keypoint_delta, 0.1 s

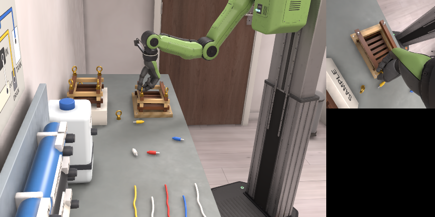R -68 661 1572, -49 80 -34, 66 60 45, 1, tips 10 35 125, 22 54 125, 5 48 123, -10 40 66. Base. Camera 784, 2 43 90, 100 -5 0

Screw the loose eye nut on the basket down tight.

R503497501498494489505502496t499492502i500499499m500501500r500500500 B500500500
